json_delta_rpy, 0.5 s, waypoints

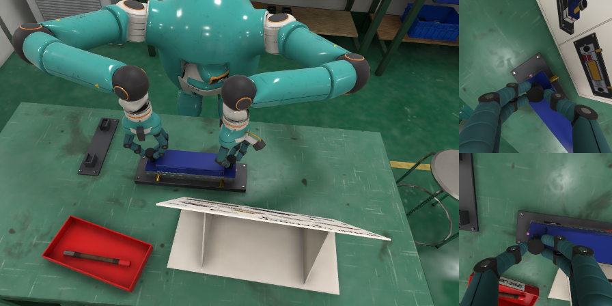R 513 -110 107, 0 0 -100, -18 98 0, 19, tips 0 -20 145, 12 17 146, -12 16 146. L 513 112 106, 0 0 -100, 80 -60 0, 19, tips 0 20 145, 12 -15 146, -12 -17 146. Base. Camera 970 96 757, -59 1 -81, -6 100 6

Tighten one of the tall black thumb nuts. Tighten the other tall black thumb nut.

{"right": {"position": {"x": -1.8, "y": 1.2, "z": 0.0}, "rotation": {"roll": 0.3, "pitch": 0.1, "yaw": -62.2}, "grip": 0.03, "thumb": {"thumb_x": 0.0, "thumb_y": 12.2, "thumb_z": -4.3}, "index": {"index_x": 0.0, "index_y": -8.1, "index_z": -2.9}, "middle": {"middle_x": 0.0, "middle_y": -6.2, "middle_z": -2.1}}, "left": {"position": {"x": -1.6, "y": -1.7, "z": 0.9}, "rotation": {"roll": -0.2, "pitch": 0.3, "yaw": -61.9}, "grip": 0.04, "thumb": {"thumb_x": 0.0, "thumb_y": -11.1, "thumb_z": -3.9}, "index": {"index_x": 0.0, "index_y": 7.3, "index_z": -2.8}, "middle": {"middle_x": 0.0, "middle_y": 8.2, "middle_z": -2.9}}, "base": {"forward": -0.1, "left": -0.1, "turn_left": 0.0}}
